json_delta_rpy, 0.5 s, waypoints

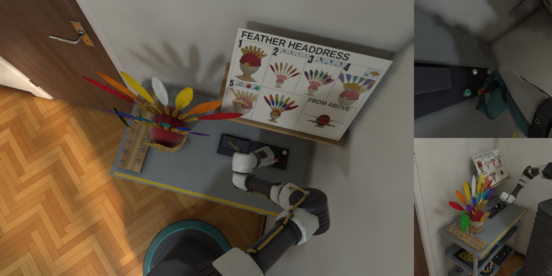R 49 -633 44, -21 2 -98, -35 -94 6, 5, tips 18 32 106, 18 60 108, 7 45 63, -10 42 56, -22 42 51. Base. Camera 115 -297 1171, 16 -23 -96, -80 -60 1

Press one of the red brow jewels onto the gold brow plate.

{"arm": {"position": {"x": 69.4, "y": 50.4, "z": 40.2}, "rotation": {"roll": -15.5, "pitch": 7.3, "yaw": 26.5}, "grip": 0.00, "thumb": {"thumb_x": -0.2, "thumb_y": 3.6, "thumb_z": -2.6}, "index": {"index_x": 1.0, "index_y": -6.9, "index_z": -3.9}, "middle": {"middle_x": 0.0, "middle_y": 0.0, "middle_z": -0.1}, "ring": {"ring_x": -0.5, "ring_y": -0.5, "ring_z": 0.5}, "little": {"little_x": 0.4, "little_y": 0.1, "little_z": 0.1}}}
